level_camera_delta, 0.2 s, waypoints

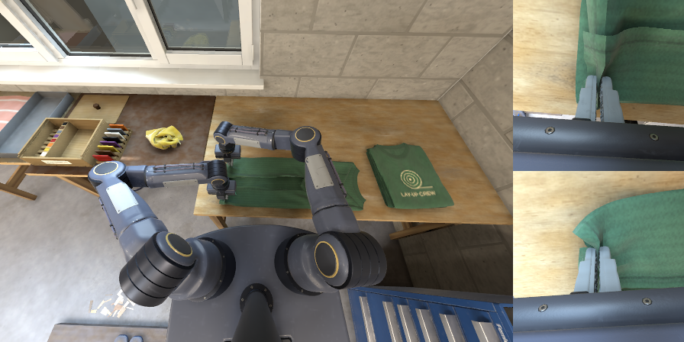R -128 784 478, -2 100 0, 100 2 -3, 3. L -139 784 304, -2 100 0, 100 2 -3, 4. Base. Head -2 61. Camera 1583, 0 88 48, 100 0 0

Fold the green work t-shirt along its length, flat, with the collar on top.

R508486500500500503502 L508485500500500504496 B500500500 E500500
